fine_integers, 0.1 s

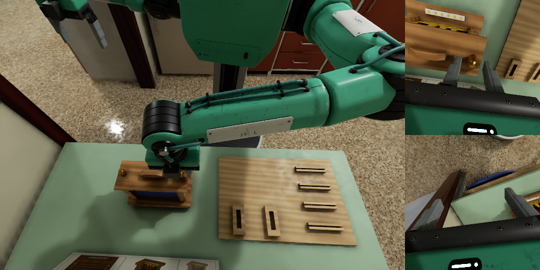R 345 -388 336, 0 0 -100, 0 100 0, 110. L 606 -31 180, 0 1 -100, -22 98 1, 38. Base. Camera 768 82 656, -51 -15 -85, -25 97 -2
34519,-38750,33597,0,-31390,-19,11000,60617,-3055,18006,3431,-31205,-92,3829,0,0,0

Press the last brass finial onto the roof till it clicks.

34488,-38762,33603,1,-31398,-11,11000,59794,-4199,22009,3437,-31258,-14,5429,-1,11,-1
